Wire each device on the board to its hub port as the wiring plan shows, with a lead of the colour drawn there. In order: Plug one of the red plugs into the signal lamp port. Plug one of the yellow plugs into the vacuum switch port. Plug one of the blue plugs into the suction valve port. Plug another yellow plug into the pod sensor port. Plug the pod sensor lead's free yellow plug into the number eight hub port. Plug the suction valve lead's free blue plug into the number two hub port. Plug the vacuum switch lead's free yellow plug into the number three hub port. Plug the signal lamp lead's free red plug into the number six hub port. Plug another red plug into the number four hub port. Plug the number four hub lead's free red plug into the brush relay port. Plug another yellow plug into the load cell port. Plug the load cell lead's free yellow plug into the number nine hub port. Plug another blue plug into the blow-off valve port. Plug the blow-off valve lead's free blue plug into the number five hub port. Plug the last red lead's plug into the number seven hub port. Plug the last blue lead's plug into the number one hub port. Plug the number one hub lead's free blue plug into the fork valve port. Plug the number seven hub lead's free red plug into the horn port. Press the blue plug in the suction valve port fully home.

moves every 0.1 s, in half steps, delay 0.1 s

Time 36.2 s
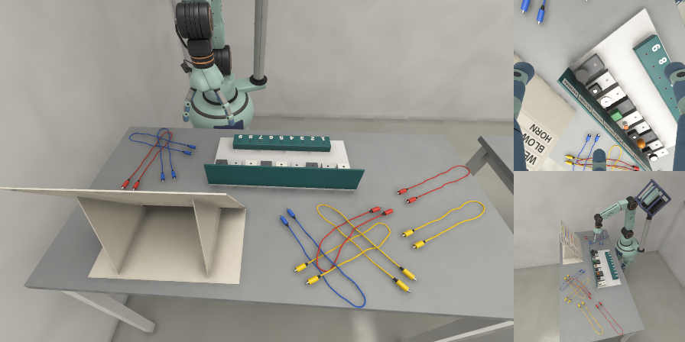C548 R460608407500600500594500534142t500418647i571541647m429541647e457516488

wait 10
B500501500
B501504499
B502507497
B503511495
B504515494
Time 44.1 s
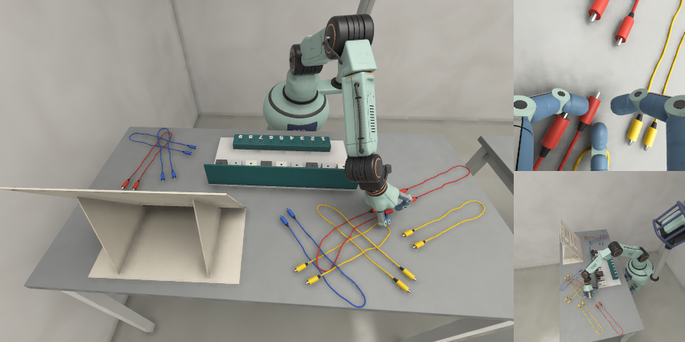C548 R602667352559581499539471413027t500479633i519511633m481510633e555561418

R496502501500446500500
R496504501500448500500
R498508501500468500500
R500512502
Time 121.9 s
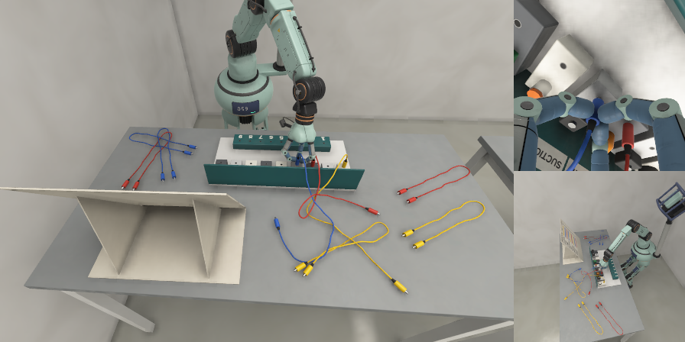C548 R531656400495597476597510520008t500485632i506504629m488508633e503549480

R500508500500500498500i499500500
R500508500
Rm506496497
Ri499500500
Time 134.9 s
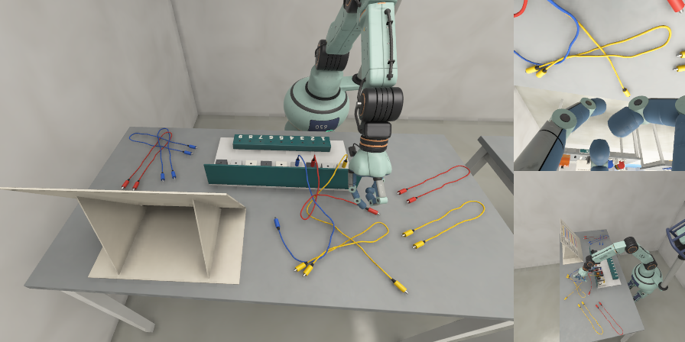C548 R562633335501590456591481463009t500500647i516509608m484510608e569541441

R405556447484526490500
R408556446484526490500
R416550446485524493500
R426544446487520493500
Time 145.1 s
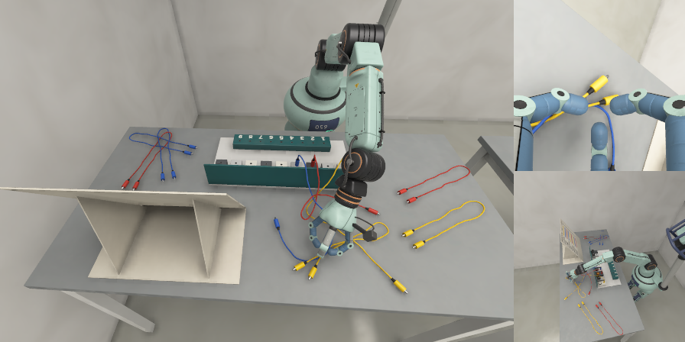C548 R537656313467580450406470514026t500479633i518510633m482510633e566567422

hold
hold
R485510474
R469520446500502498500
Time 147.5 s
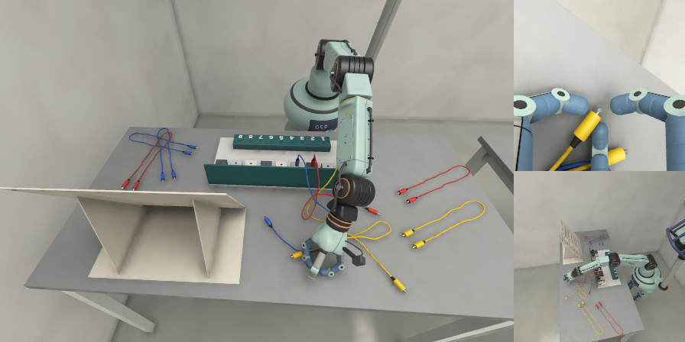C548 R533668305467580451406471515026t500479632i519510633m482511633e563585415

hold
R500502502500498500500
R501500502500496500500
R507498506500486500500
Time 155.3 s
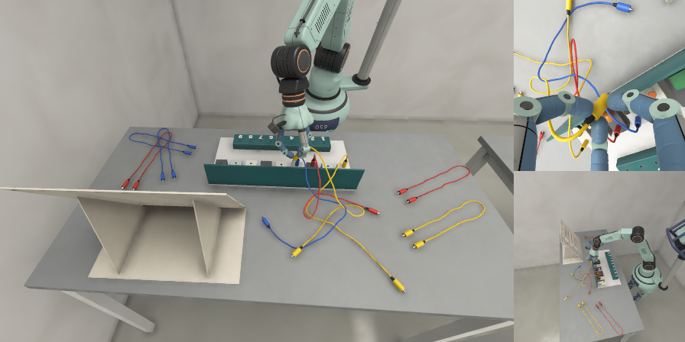C548 R524623375515594470477533592015t500484632i515509643m489507633e556528461

R479540581510548467500
R480556576509546469500
R485572558510536476500
R489580540508526483500
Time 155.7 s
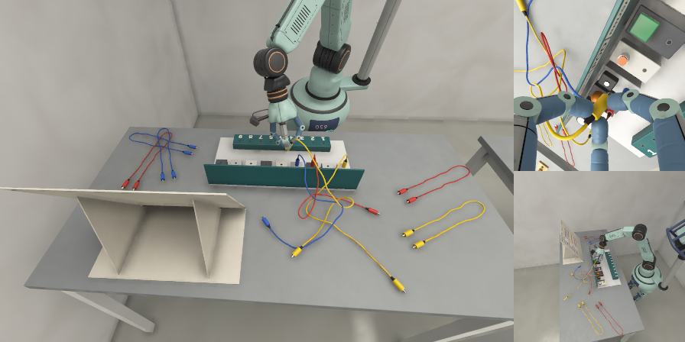C548 R520633394528591469522526594015t500484632i515509643m489507633e550527465

R493574521504514491500
R498558508
R500534502
hold
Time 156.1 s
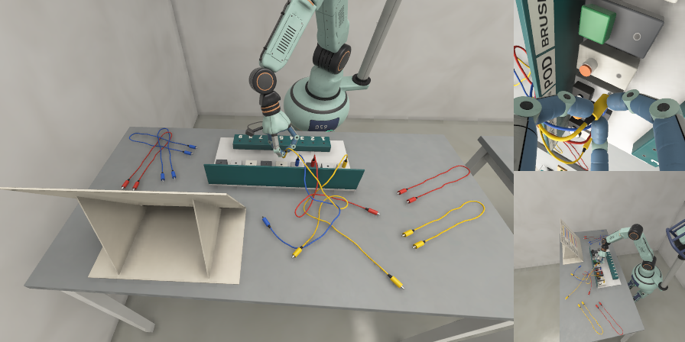C548 R519647398531590468532522592015t500484632i515509643m489507633e545531461

hold
hold
R496514499498500501500
R497526497496500501500
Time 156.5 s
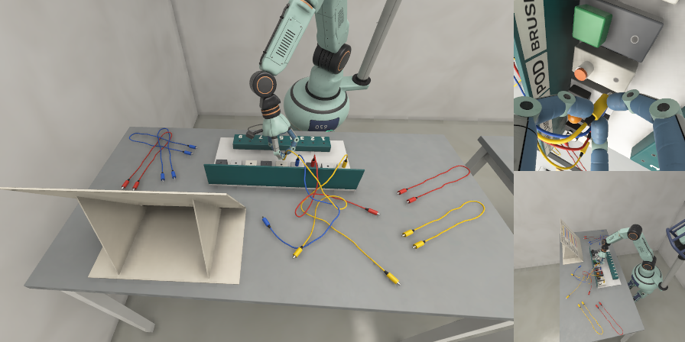C548 R519648398530590469532522592015t500484632i515509643m489507633e545531460

R497524497
R498516500498500500500
R500510502
R500510502
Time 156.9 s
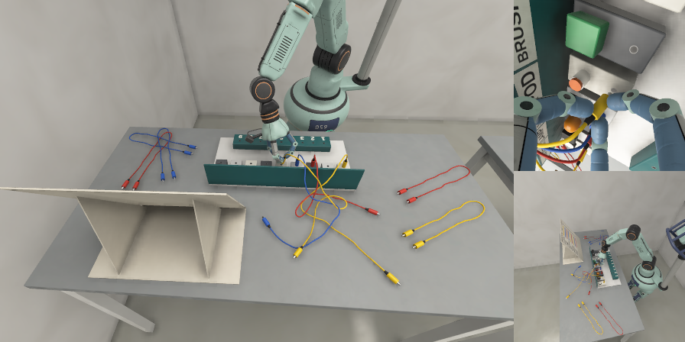C548 R518653398530589467531524592015t500484632i515509643m489507633e543533458

R495506505503500505500
R492502508508500508500
R492500508513500513500i499499499
R494500507515500514500
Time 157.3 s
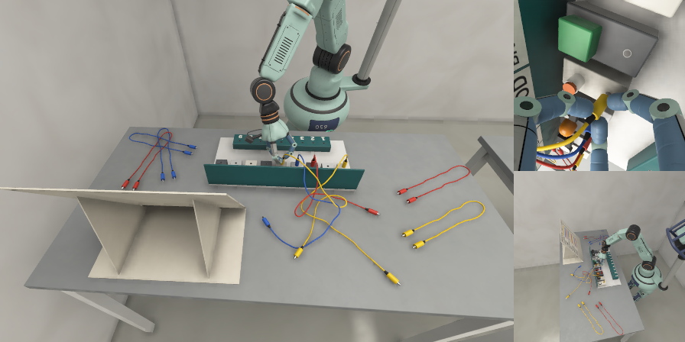C548 R517654399527591469531522593015t500484632i515509643m489507633e543534458

R497500503515500514500
R498502500515500516500
R500502498512500511500
hold
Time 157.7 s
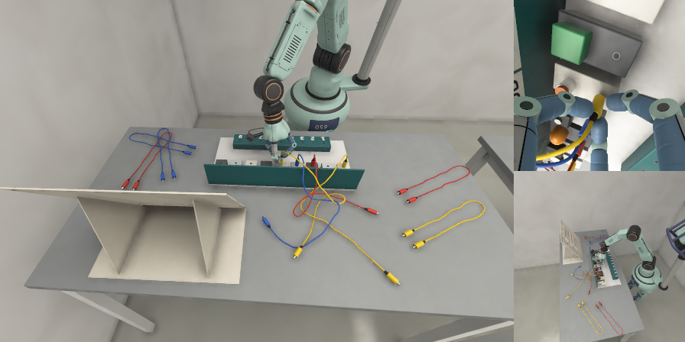C548 R516654400516597480529515595014t500484632i515509642m489506633e547532458

R500502500
hold
hold
R502504499503500507500
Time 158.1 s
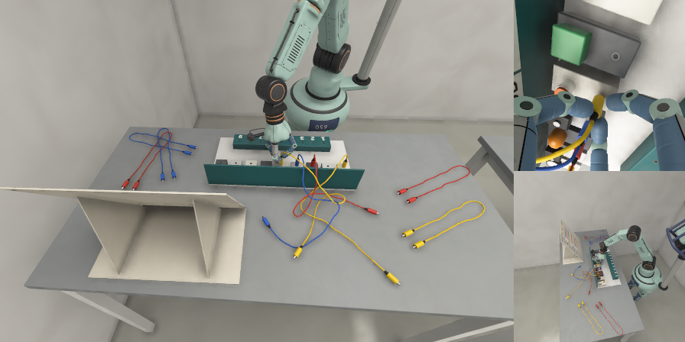C548 R516654400516597482529513595014t500485632i515509642m489506633e547532458

R505504497506500512500
R505506497504500509500
R502510499
R500512500
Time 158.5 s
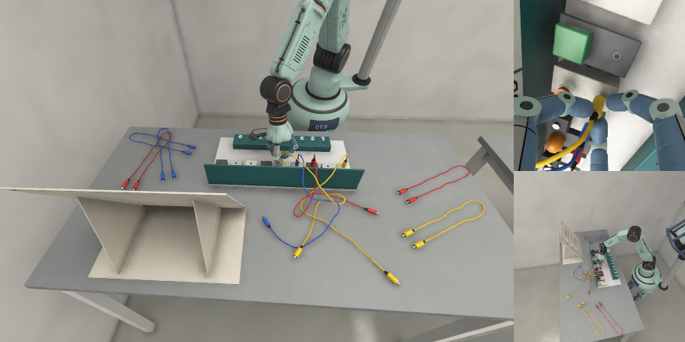C548 R516654400510598484528513595014t500485632i515509642m489506632e549532457

R500512502
hold
hold
hold
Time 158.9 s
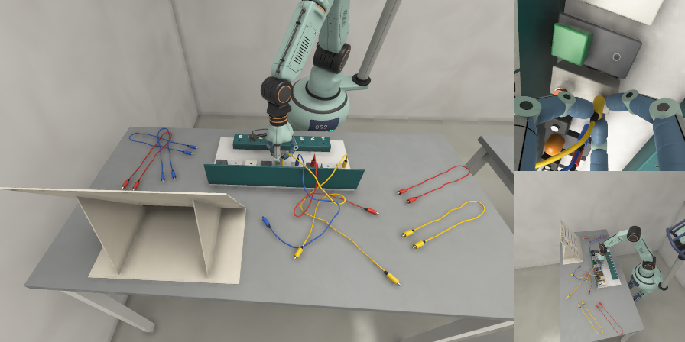C548 R516655400510598484528513595014t500485631i515509642m489506632e549532457

hold
R500504500t500503499m504495497
R500498498t500501500m501499500
R500494498503500503500t500498500i501501500m499501500
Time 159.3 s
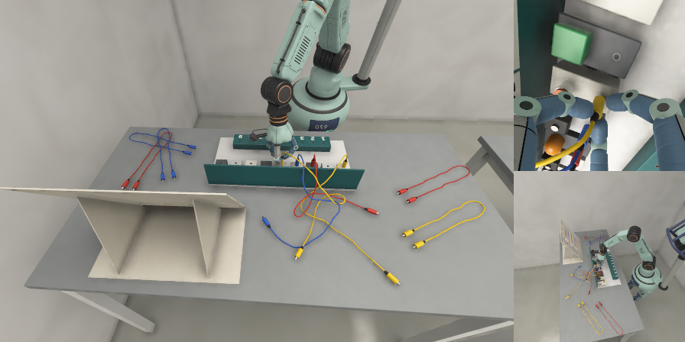C548 R516655400510598484528513595014t500485631i515509642m489506632e549532457

R503490497505500503500t500496500i504502500m497502500
R503486495508500502500t500494500i506504498m494503500
R503486497508498500500t500497500i507504494m496502500
R500490498t500500501i502501493
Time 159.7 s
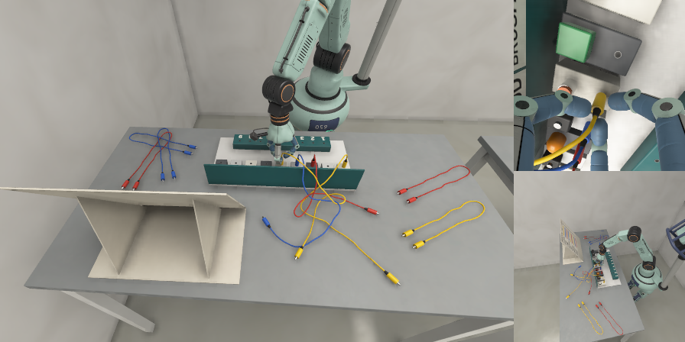C548 R517653399508599487528510596021t500481631i517510641m486508632e550532457

R500496500502500500500i499499494
Ri497498497
hold
Rt500505500i494497499m504498500
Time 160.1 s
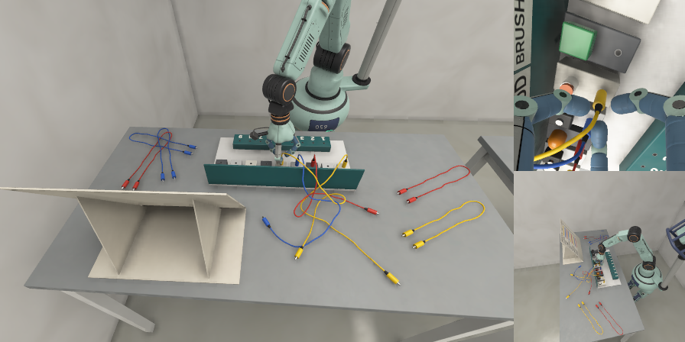C548 R517652399508599490527508596023t500481632i518511634m484509632e550532457

R499502498
R499502498502500500500i495497499m504498500
R499500498t500504500i495497499m504498500
Rt500504500i496497500m504498500
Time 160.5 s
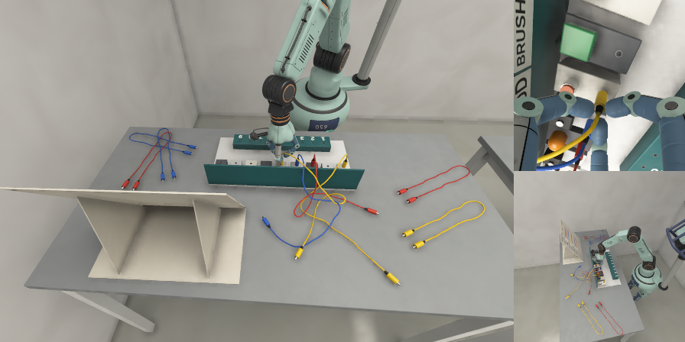C548 R516652399508599490527507596013t500486632i513507633m488507632e550532457

R500502500t500504500i496497500m504498500
R502506500t500504500i496497500m504497500
R502508500t500504500i495498500m504497500
R501510502t500500499i499500499m501499499
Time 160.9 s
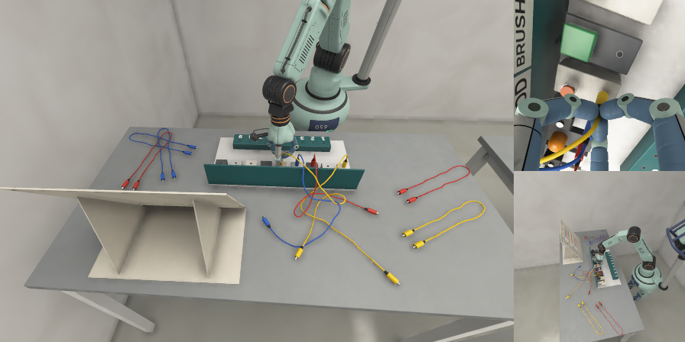C548 R517652399508599490527507596003t500490632i508504633m492505633e550532456

R501514502t500504498i494497496m506497496
R502518500t500508495i489494491m511494492
R500516500t500510494i486492490m513492490
R500514500
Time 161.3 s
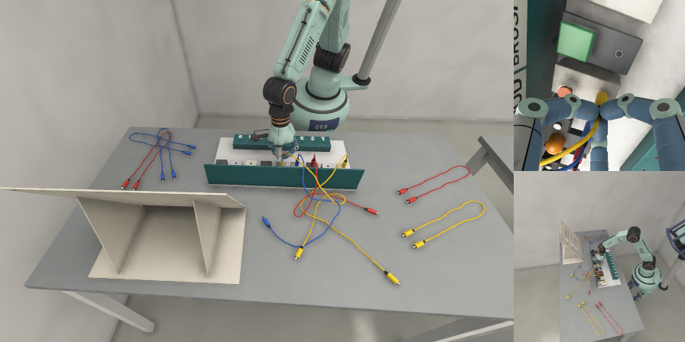C548 R517654399508599490527507596003t500491632i508505632m492505632e550533456

hold
hold
R500502500t500507497i489494493m511494493
R498494500t500493505i503502503m497502503
R498486500t500477510i521512509m479512509
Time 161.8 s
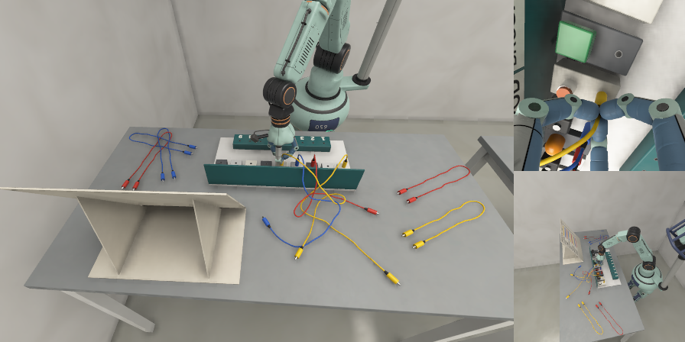C548 R517653399508599491527507596003t500490633i508505634m492505633e550533456

R498476501t500472510i528516510m473516510
R497460503t500477505m476514507
R497442503m488507503
R497430503t500496501
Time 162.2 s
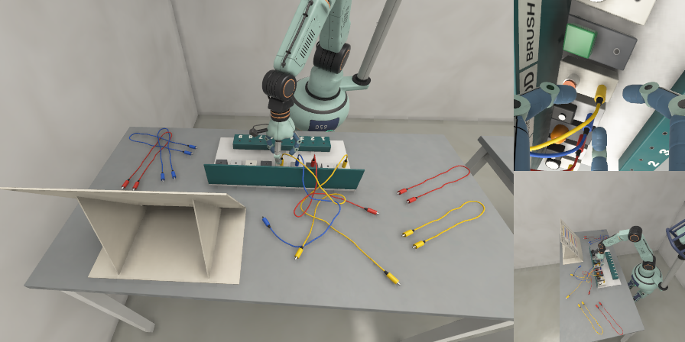C548 R516647399508599490527507596061t500462643i533519643m466519643e551531458

R497430503t500499500
R497454503t500498500
hold
hold
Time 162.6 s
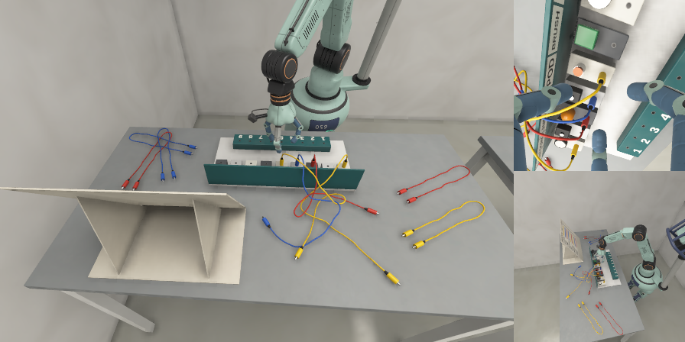C548 R516635400508599490527507596066t500459643i536521643m464521644e555527464

hold
R503492480501492504500t500503497i495497493m505497493
R503484460500482510500t500509494i490494489m510494489
R504484439498472516500t500513490i490494490m510494490
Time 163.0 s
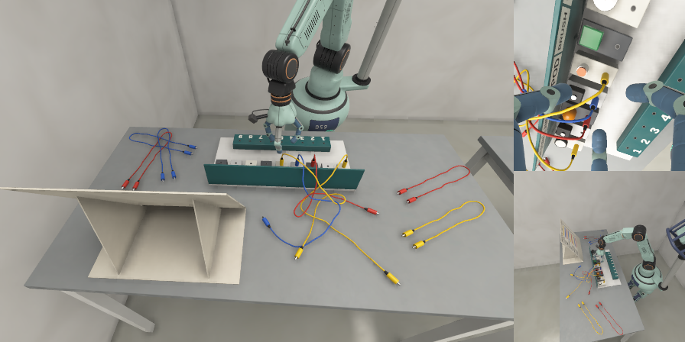C548 R516634397506599491523507597060t500461642i532519640m468519640e555527464

R507486426499462520500i491495495m509495495
R512492414498456524500i492495499m508496499
R514498411496454526500t500502499i495497500m505497500
R514502413497452524500t500503500i496498500m504498500
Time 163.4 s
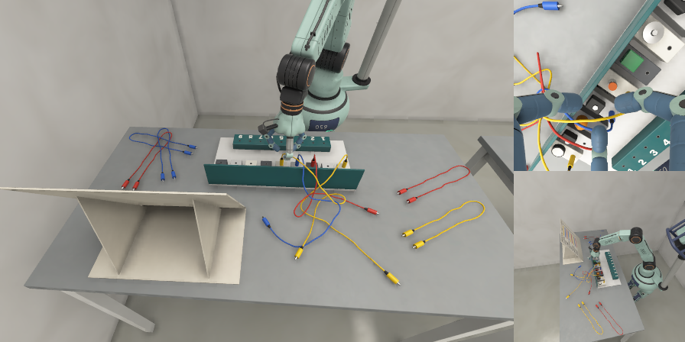C548 R518631379491599490488509599034t500473633i520512633m480512633e557531455

R516504413498452524500t500506500
R515510417496452526500t500500499i497498499m503498499
R517512420496450526500t500501497i493496496m507496496
R516514422496448526500t500501499i498499499m502499499
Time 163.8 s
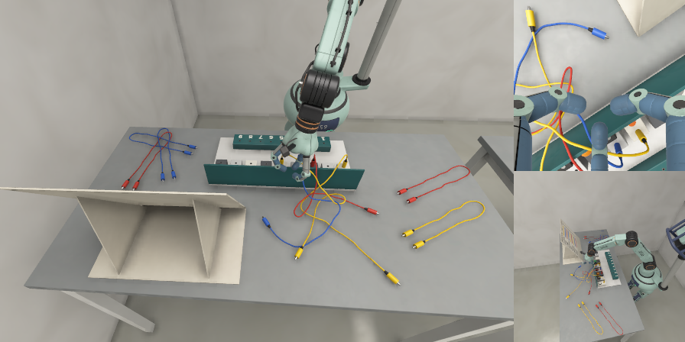C548 R520633360478596483452505588026t500475632i516509632m484510632e559538446

R518518424497448524500t500506498i496498497m504497497
R517522428497446524500t500503502i504502502m496502502
R518526432496446526500
R516528438496446526500
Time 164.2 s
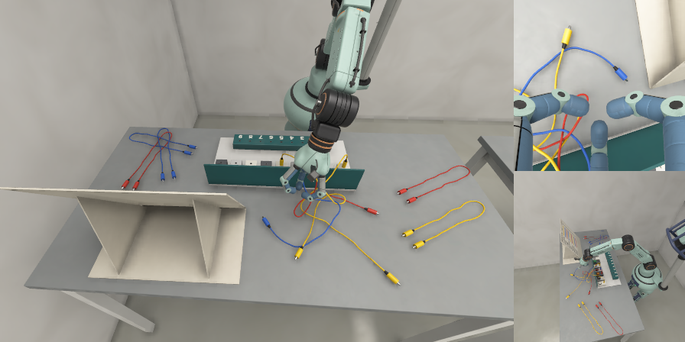C548 R523637346471592472425496566022t500480632i516509631m484509631e560543440

R515532444497448524500
R514536448495448523500
R515542454495448523500
R512546464497450522500
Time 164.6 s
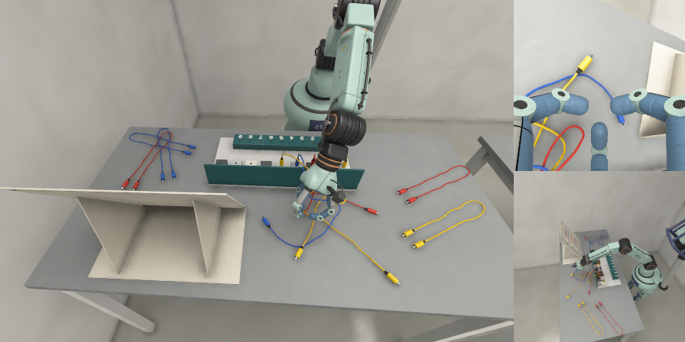C548 R527645332469584456406479528026t500479633i518510632m482510633e562550433

R510548476495456519500
R505548487497470514500
R502544499499486506500
R500526500498494501500
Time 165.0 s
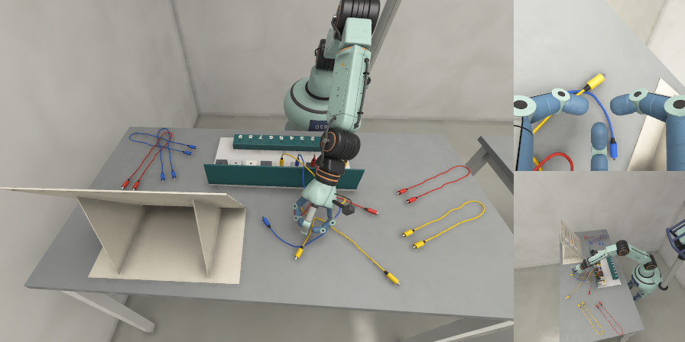C548 R529654328471581449405470506026t500479633i518510632m482510633e561554431

hold
R500502502
hold
hold
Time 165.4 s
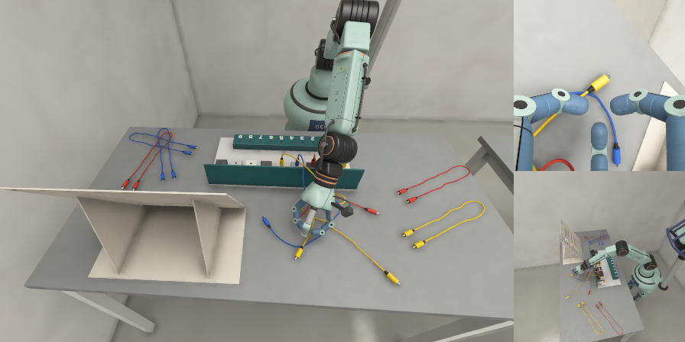C548 R529656328472580447405470505026t500479633i518510632m482510633e561555430

R486522470500512498500
R474542443500522498500
R477550449502516500500
R486542472
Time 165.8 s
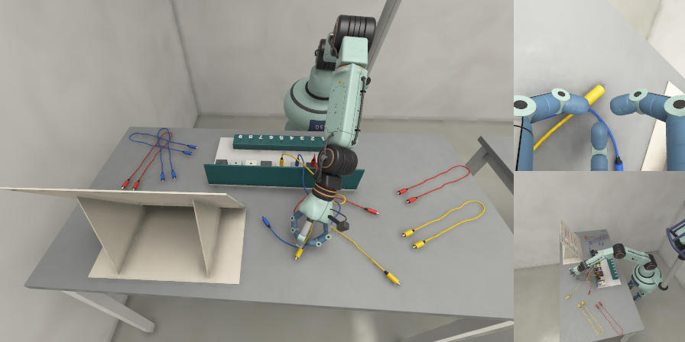C548 R525663320467581451406471515026t500479633i518510632m482510633e560567423

R494530490
R497522497498500500500
R498518500
R500514500
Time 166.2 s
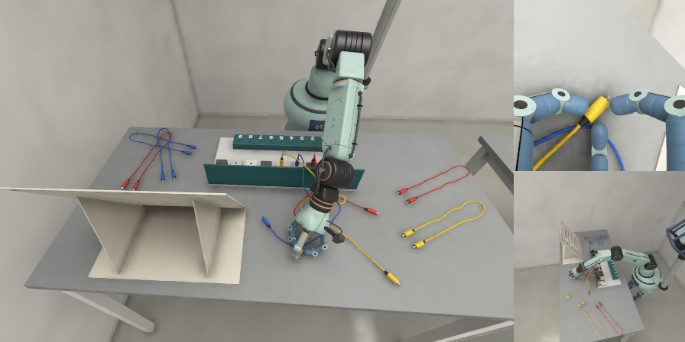C548 R524668319467581451406471515026t500479633i518510632m482511632e559571421

hold
Rt500499500
Rm497499502
hold
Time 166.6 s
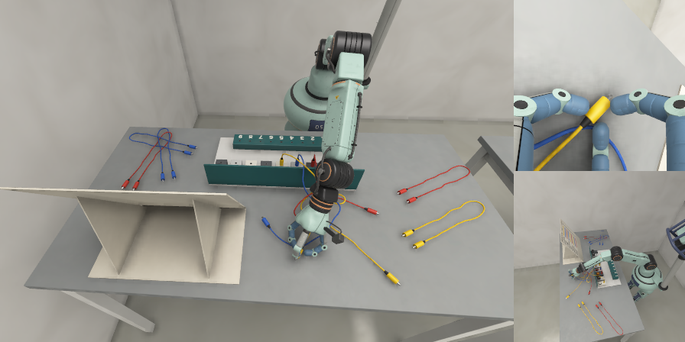C548 R524669319467581451406471515025t500480632i518510632m483511631e559571421

Rt500505500i496498500m502497501
hold
Ri496498500m502497501
Rt500504500i496498500m502497501
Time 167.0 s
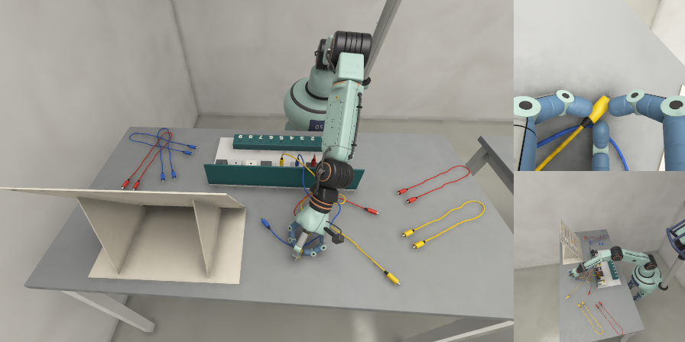C548 R524669319467581451406471515018t500484632i515509632m486510631e559571421

Ri496498500m502497501
Rt500501500i496498500m500498501
Rt500498500i496498500m498499501
Rt500501499i499499499m500498500
